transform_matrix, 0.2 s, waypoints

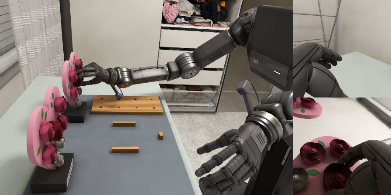R 743 -136 157, 95 21 -22, 5 60 80, 41, tips 13 12 104, 20 65 105, 6 66 105, -8 36 47, -18 35 42. L 485 360 211, 77 -15 -62, -38 -88 -27, 81, tips 13 10 103, 18 -89 104, 3 -90 105, -11 -90 102, -24 -88 86. Base. Camera 653 646 480, -18 -88 -44, -98 16 8
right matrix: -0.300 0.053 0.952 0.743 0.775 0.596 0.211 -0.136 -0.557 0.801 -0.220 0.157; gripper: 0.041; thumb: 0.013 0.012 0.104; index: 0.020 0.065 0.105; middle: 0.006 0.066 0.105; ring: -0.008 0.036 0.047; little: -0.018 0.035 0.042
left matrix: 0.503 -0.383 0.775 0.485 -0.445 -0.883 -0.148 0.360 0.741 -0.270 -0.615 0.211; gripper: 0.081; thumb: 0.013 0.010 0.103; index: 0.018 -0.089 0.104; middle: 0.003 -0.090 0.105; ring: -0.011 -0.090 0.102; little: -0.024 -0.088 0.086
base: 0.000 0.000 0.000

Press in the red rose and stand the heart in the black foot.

right matrix: -0.300 0.054 0.953 0.743 0.775 0.596 0.210 -0.136 -0.556 0.801 -0.220 0.157; gripper: 0.026; thumb: 0.018 0.052 0.090; index: 0.018 0.045 0.100; middle: 0.004 0.045 0.097
left matrix: 0.503 -0.383 0.775 0.485 -0.446 -0.883 -0.147 0.360 0.741 -0.272 -0.615 0.211
